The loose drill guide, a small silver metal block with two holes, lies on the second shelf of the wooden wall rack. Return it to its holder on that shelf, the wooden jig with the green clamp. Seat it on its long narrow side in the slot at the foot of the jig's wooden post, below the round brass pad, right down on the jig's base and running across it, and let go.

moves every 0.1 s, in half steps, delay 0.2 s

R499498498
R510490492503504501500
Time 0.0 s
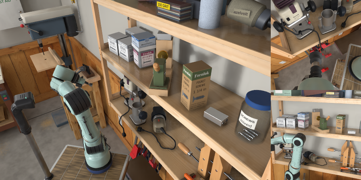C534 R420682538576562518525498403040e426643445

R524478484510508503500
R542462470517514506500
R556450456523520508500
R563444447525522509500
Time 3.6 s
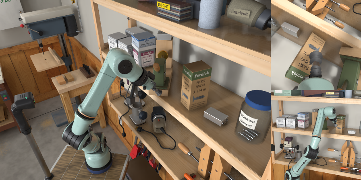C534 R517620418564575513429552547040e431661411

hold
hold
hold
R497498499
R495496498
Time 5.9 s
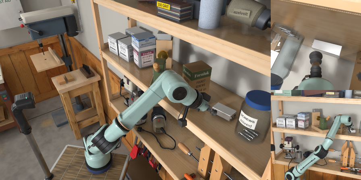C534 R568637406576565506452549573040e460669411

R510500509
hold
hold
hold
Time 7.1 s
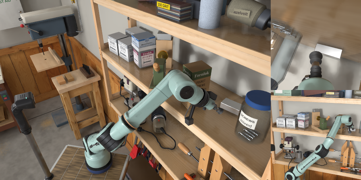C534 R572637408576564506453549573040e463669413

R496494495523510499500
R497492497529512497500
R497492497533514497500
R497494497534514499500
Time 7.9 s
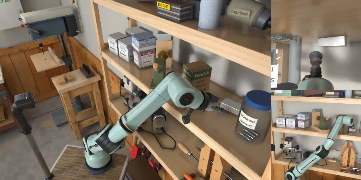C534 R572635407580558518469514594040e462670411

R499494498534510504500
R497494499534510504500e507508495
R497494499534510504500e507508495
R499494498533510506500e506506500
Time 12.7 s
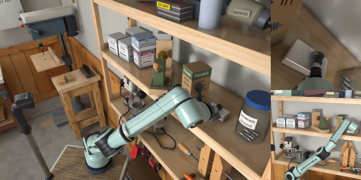C534 R571640415572541556562426474040e458671407

R434506475489512515500
R435506479490512517500
R448506484491510516500
R464506491492508512500
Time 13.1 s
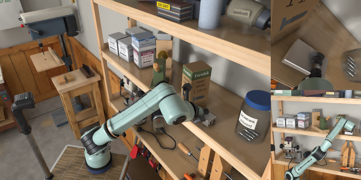C534 R557641410571554545568432473040e445666407

R481506495
R492504497499502503500
R497504497
hold
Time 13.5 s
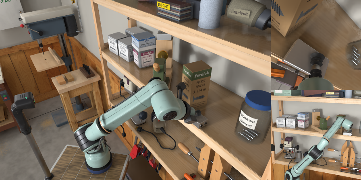C534 R552641409570559541571435473040e441664409

R497500497
R494484491499504503500
R494466485499508507500
R498462479498514516500
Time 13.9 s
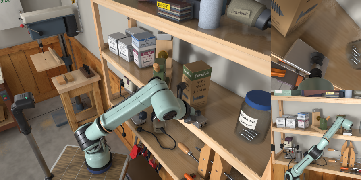C534 R552640408570560540571436472040e442663410

R504468477496522521500
R506478478496526523500
R503488481497528525500
R501496487499528524500
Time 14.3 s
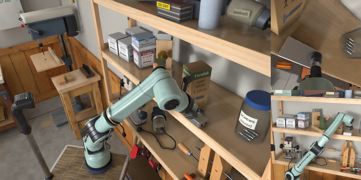C534 R553633404565570529575446462040e456660420

R497500497499528524500
R491504504499528524500
R487508510499526524500
R484512513498526522500
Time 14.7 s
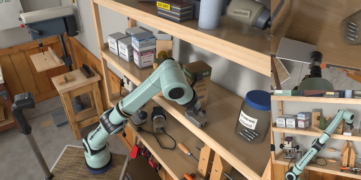C534 R553634402555582515574460446040e468660430

R481514518498526522500
R483510516501522519500
R489508515501516513500
R497514508500508506500
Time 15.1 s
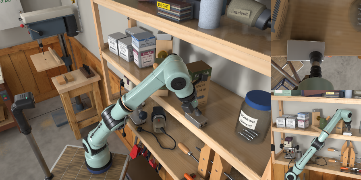C534 R550636406544590506569470434040e467659432

R503518503
R506518500
R502514499
R504508499
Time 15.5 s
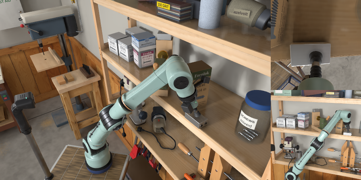C534 R551640407540591504567474431040e464658431

R508504499
R511502500
R511502500
hold
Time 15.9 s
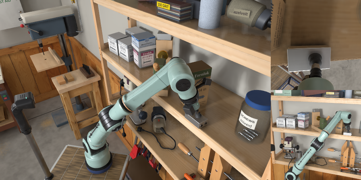C534 R553642407540591505567474431040e465658431

hold
hold
R497500499500500500460
hold
hold
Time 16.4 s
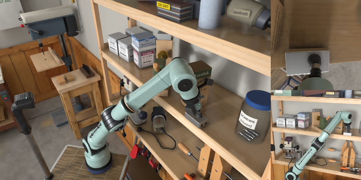C534 R554642407540591504567474430040e467659431

hold
hold
hold
hold
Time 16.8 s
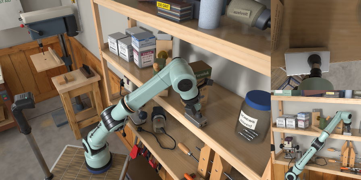C534 R553642407540592504567474430000e467659431

hold
R496488495500498494500
R489476489500496489500
R475468480499492487500
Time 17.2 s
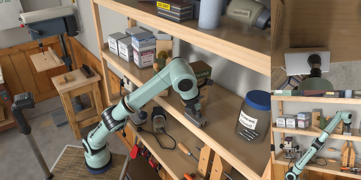C534 R553641407540591505568474431000e467659431

R463466472497484486500
R449470458492476486500
R439478451490472485500
R437486452488470487500
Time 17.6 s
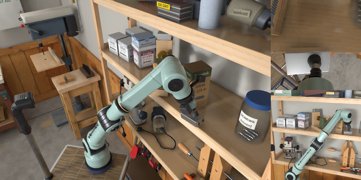C534 R546635401548587507572465440000e460657428

R440490459487468488500
R449492475487468488500
R456492492487468488500
R460494508487468488500
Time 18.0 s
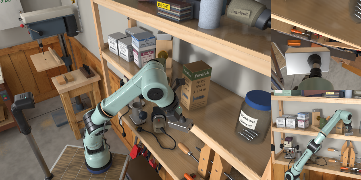C534 R533633393554583511580453463000e446656422

R463494515487470488500
R466494522487470488500
R467494526488468487500
R469494530488468486500
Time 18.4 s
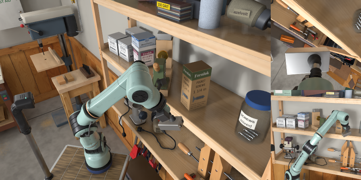C534 R524631396558580515581443488000e432654420

R470494533486470486500
R472494537486470486500e452508487
R474494536485470484500e455512484
R474494538485470484500e457512485
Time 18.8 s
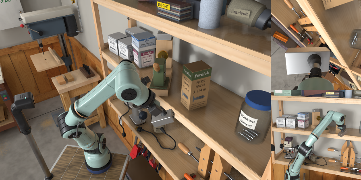C534 R517630404562576520575435514000e420655419

R474494543486470486500e462512485
R474496543485472484500e464514484
R475496545485472484500
R476494546487470484500
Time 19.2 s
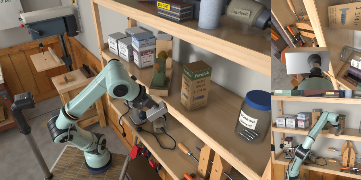C534 R511629414566571525561430538000e411658416

R476494548485470484500
R476494548484472483500
R478494552484472483500
R480494551484472483500
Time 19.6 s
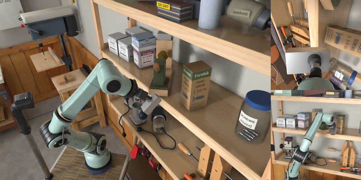C534 R505628425568566531541430558000e404661412

R480496551484472483500e493520477
R478496552486472482500e495520476
R479496554486474482500e496518480
R481494555484474481500
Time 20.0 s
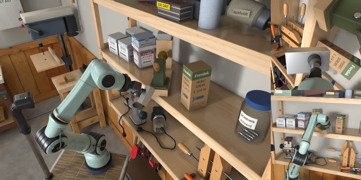C534 R500627437570560538518434573000e401665408

R482494552484474481500
R485496554485474480500
R485498554485474480500
R487498553485474480500
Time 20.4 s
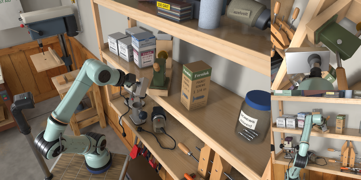C534 R495626449571555544494443582000e401668405

R489496552485476478500
R490498551485476478500e521510483
R493498552485476478500e526510483
R495500552485476478500
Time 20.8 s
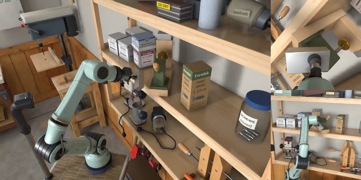C534 R492625460572549550472455585000e402670403

R497502551484476476500
R500502549484478476500
R504502548484478476500
R509502548486478476500
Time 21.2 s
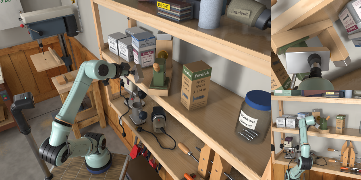C534 R491626473570542557449475582000e408672399

R512504547486478476500
R519508546486480476500e542504492
R526510543485480474500
R536512542485480474500
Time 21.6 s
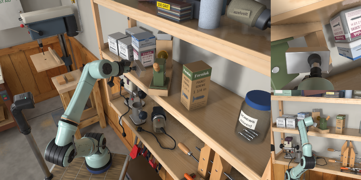C534 R493627484568536563433496574000e415672398

R544514539487482473500
R546516529488484477500
R544516519491488482500
R539514512493492488500
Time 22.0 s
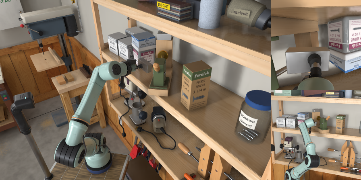C534 R502630492566529569425517564000e425673397

R531508507497494493500
R517504504499496496500
hold
hold
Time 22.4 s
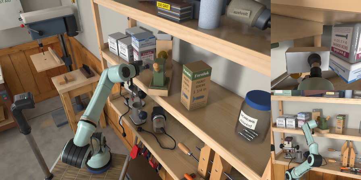C534 R508632494564527572424525560000e430673397

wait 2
R504500500499500503500
R507500501
R504500500
hold
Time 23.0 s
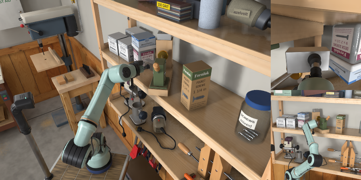C534 R509632494564528571424524560000e430673397

hold
R503500501
R512502502
R521506504498498501500
R530512505e522502502
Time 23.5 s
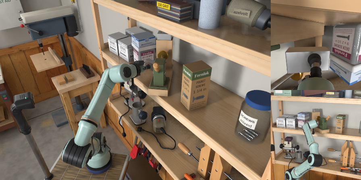C534 R509632494564528571424524560000e430673397

R535516505e520502501
R527514504e513500501
R519512503497500499500e509500501
R513510501
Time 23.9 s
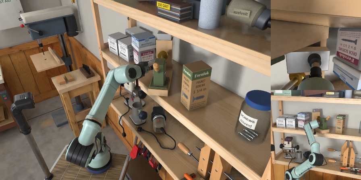C534 R516635495564528572423525559000e434673398

R509506501
hold
R503502501500500500530
hold
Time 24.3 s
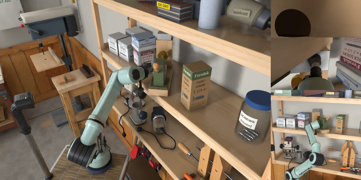C534 R518637496564528571423526559000e435673398

hold
hold
hold
hold
